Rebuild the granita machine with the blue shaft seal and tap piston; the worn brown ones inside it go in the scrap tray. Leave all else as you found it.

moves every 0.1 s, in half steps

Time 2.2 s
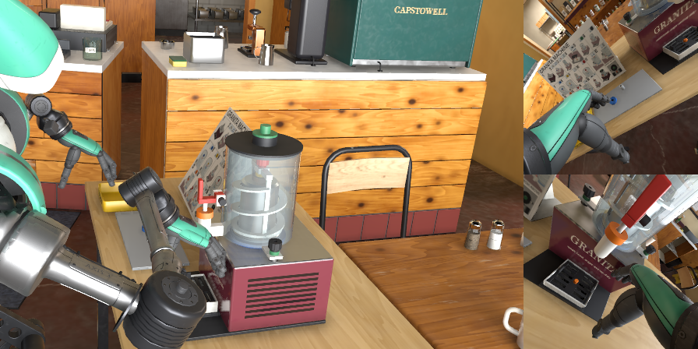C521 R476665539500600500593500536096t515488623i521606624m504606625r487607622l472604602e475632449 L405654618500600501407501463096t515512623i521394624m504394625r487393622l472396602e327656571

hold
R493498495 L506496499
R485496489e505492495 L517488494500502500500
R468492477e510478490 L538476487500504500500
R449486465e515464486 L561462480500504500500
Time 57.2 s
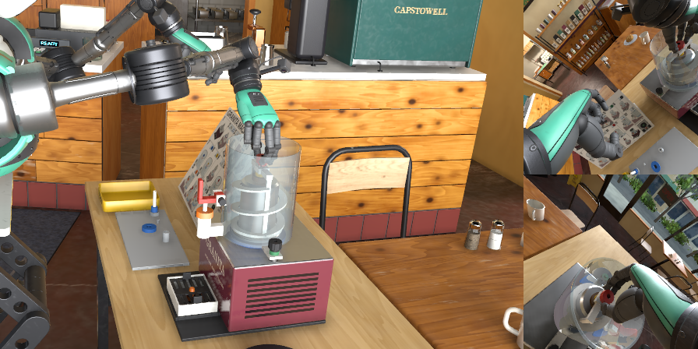C521 R508612569500600500547500412022t515527624i524564625m506563625r490540566l479540559e460561515 L466592631500600500401500485029t516484607i516422608m506456574r490460566l478461560e380595655

R500500500500464500500i500501500m500498500
R500500500500420500500t500507499i500497499m500498499
R500500500500394500500t501513497i499493498m500495497r500500498l500500498
R500502500499388502500t501518495i499490497m500493496r500500497
R499502502499388502500m499492497l501500497
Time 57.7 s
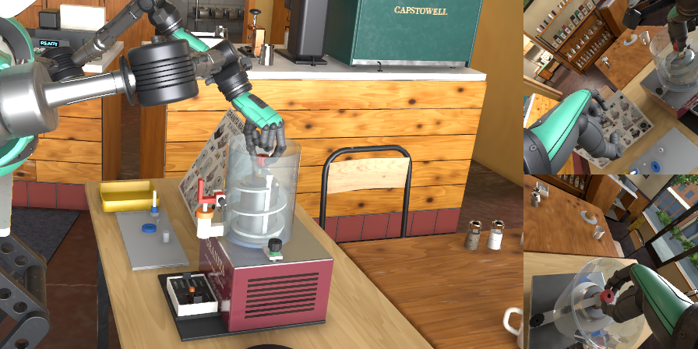C521 R509612569500600500596500472019t515529624i524564625m506562624r491540563l479540558e466556496 L466592631500600500401500485029t516484607i516422608m506456574r490460566l478461560e380595655

R499500502501388503500r500500497
R496500502501388503500r500500497l501500498
R496502502502390501500i498490498l500500498
R494502501502394501500r500500497l500500498
R494502501502402501500
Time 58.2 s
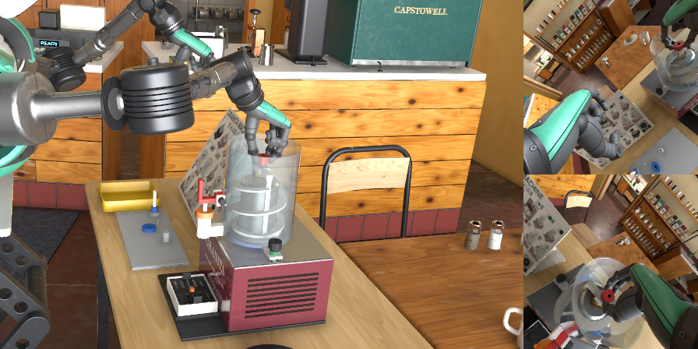C521 R509612569500600500575500567018t514530624i524565626m505562625r491540560l479540554e467559472 L466592631500600500401500485029t516484607i516422608m506456574r490460566l478461560e380595655

R496502502502424501500t501508498i499494498m500495498r500500499
R494502501502458501500t500501500i500499500m500499500r500500501l500500501
R494502501t500499500i500501500m500501500
Rt500499500i500502500m500501500r500500501
Rt501498500i500502500m500502500
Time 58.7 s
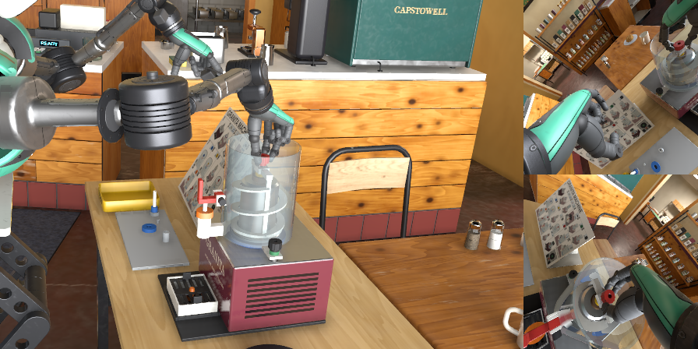C521 R509612569501600501554498584022t513528624i524567626m505564625r491539560l479540555e467563468 L466592631500600500401500485029t516484607i516422608m506456574r490460566l478461560e380595655

Rt501497500i500502500m500502500
Rt501495500i500505500m501507500r500500502l500500502
Rm501507499l500499502
Rm501507499l500499503
R500500500499504502500m501502500r499500502l500500502
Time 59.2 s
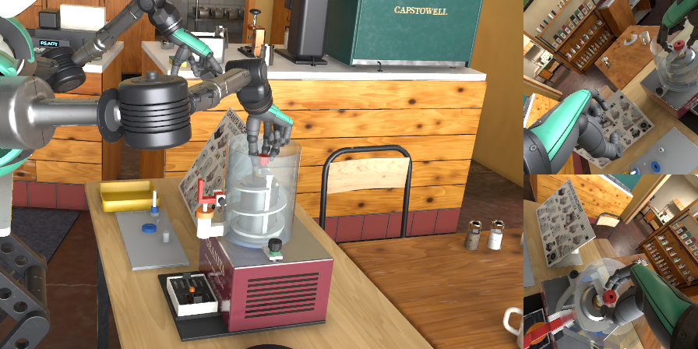C521 R508612569500600501554499584034t514523624i524572626m506572625r491539562l479539557e467564469 L466592631500600500401500485029t516484607i516422608m506456574r490460566l478461560e380595655

R501500498499534502500m500499500l500500502
R501498498498570499500r500500502
R499498502498594499500m500499500r500500502e501474539
R499498502501606498500
R501498503501610498500r500501501
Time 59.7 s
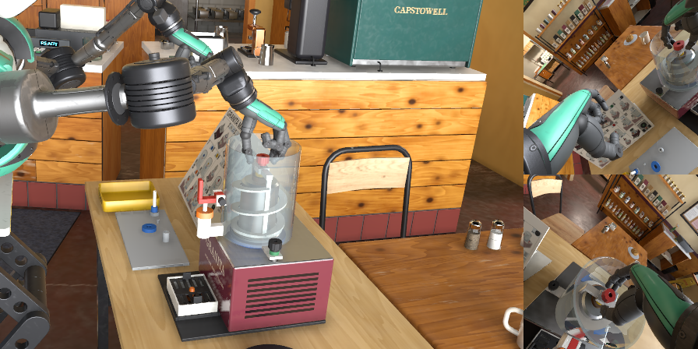C521 R508612569500600501597500526034t514523624i524572626m506572625r490539565l478539559e467559476 L466592631500600500401500485029t516484607i516422608m506456574r490460566l478461560e381595655

R502498501498612499500r500501501l500500501
R500498500498614499500
R500498500498614499500
R499498502498612499500
R497500501498612499500
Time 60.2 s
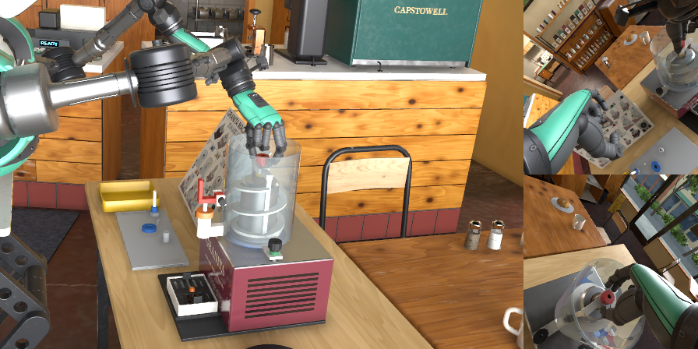C521 R509612569500600501571501430034t514523624i524572626m506572625r490540566l478539560e465558503 L466592631500600500401500485029t516484607i516422608m506456574r490460566l478461560e381595655

R497500501500588500500t501504500i500493499m500496500
R497500501499544502500e482506548
Rt500504500i500494500m500495500
R499498497500502500500t500503500i500501500m500495500
R498498499500502500500t500503500
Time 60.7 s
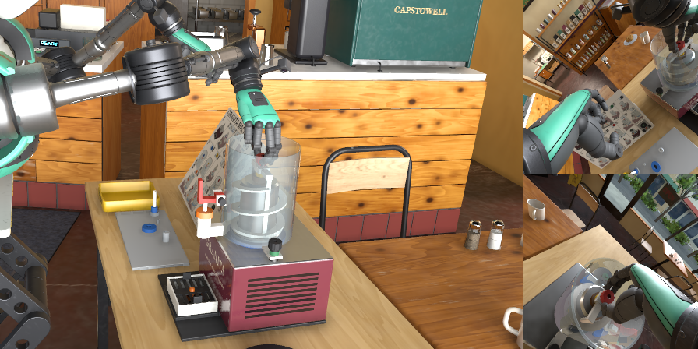C521 R509612569500600501547501411024t515527624i524567625m506565625r490540566l478539560e460561515 L466592631500600500401500485029t516484607i516422608m506456574r490460566l478461560e381596655

Rt500499500m500495500
R500500500500476500500t500499500m500499500
R500502500500432500500t500506499i500497500m500497499r500500499l501500499
R501502498500400500500t501510498i499495499m500496498r500500497l501500497
R499500497500388500500t500508498
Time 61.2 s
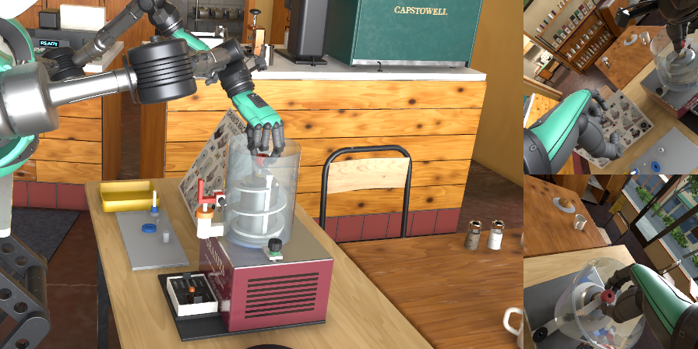C521 R508612569500600501585500447021t516528624i523565625m506564625r490540564l479539558e464557503 L466592631500600500401500485029t516484607i516422608m506456574r490460566l478461560e381596655

R498498499500388500500t500509498m500496498r500500497l501500497
R500500500500388500500t499510497i500496499m500495498r500500497l501501497
R500500500499388502500t499511497i500494499m500494498r500500497
R497500501499388502500t499513496r500500497l500500498
R499500502502392501500t500514496i499493498m500492497r500500497l500500498
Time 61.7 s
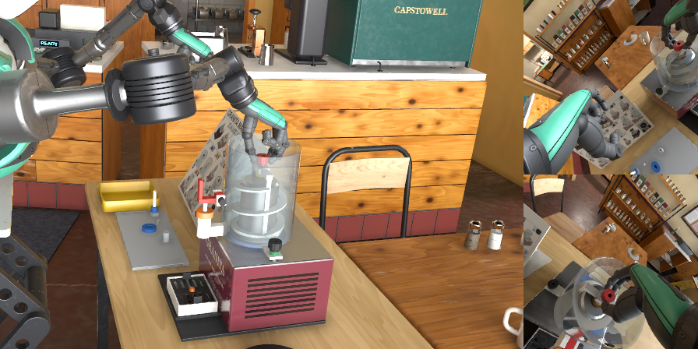C521 R509612569500600499589500547020t515530624i524566625m506565625r491540560l479539554e467557477 L466592631500600500401500485029t516484607i516422608m506456574r490460566l478461560e381596655

R499500502502398501500l500500498
R499500502502414501500t500509498i499495499m500494498
R496500502502448501500t500503500i500499500m500498500r500500501l500500501
R496500502t500499500i500501500m500501500
R496500502502496501500i500502500m500502500
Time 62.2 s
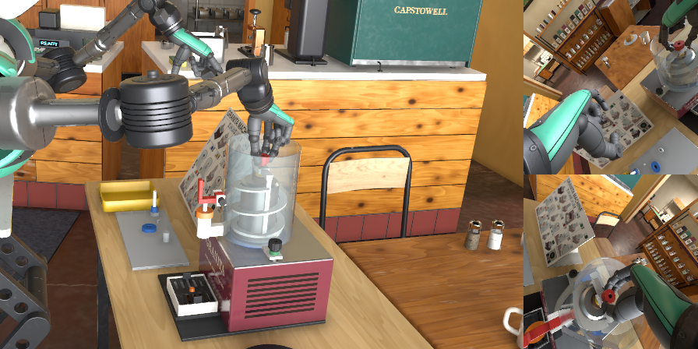C521 R509612569500600500554500584023t514528624i524566625m506566625r491540559l479540554e467563469 L466592631500600500401500485029t516484607i516422608m506456574r490460566l478461560e381596655

R497500501502508501500t501499499i500503500m500502500
R498500499500542500500t501498500i500503501m500502500
R501500498500576500500t501497500i500504500m500504500
R502498501500598500500
R502498501500608500500
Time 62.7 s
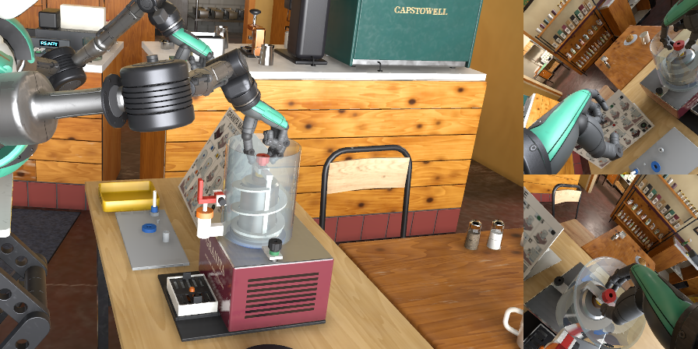C521 R508612569499600501591500541030t516525624i524571625m506571626r491540560l479540554e467559473 L466592631500600500401500485029t516484607i516422608m506456574r490460566l478461560e381595655

R502498501498612499500t500499500m500501500r500500502l500500502
R502496501498612499500t499498500r500501503
R502498501498612499500r499501503
R500498500498614499500r499501503l500500502
R500498500498614499500r500500502
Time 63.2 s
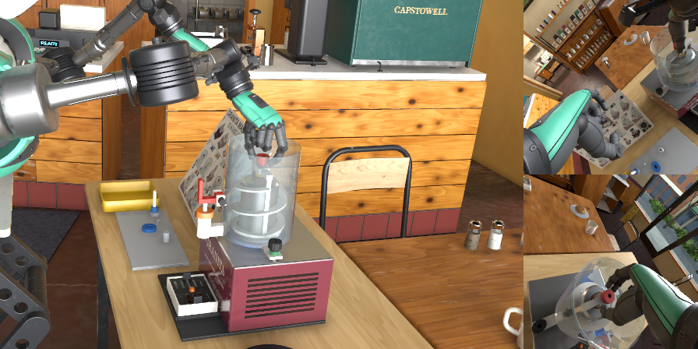C521 R509612569499600502582501443033t515523624i524571625m506571626r490541563l478540557e465557498 L466592631500600500401500485029t516484607i516422608m506456574r490460566l478461560e381595655

R498498499498612499500m500498499r500499503l500499503
R497498501498580499500t500504500i500496500m500494499
R497498501498536499500m500495500
Ri500496500m500496500
Rt500503500i500496500m500496500
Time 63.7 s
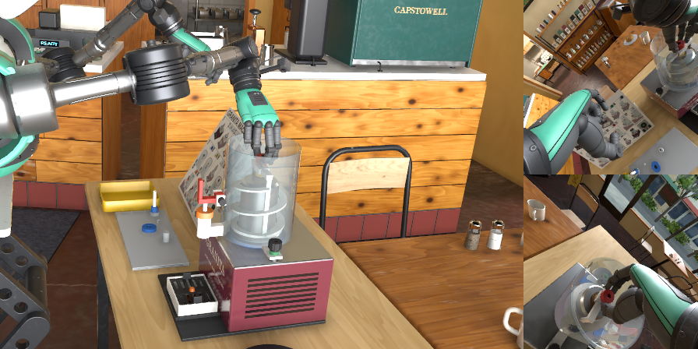C521 R508612569500600501547501412024t515527624i524567625m506565625r490540566l478539559e461561514 L466592631500600500401500485029t516484607i516422608m506456574r490460566l478461560e381595655

R501500498500502500500i500496500m500495500
R500500500500500500500t500500501i500496500
R499500502500468500500t500498500i500501500m500495500
R502500501499422502500t501505499i500498499m500499499
R500502500499396502500t501511497i499494498m500495497r500501498l501501498
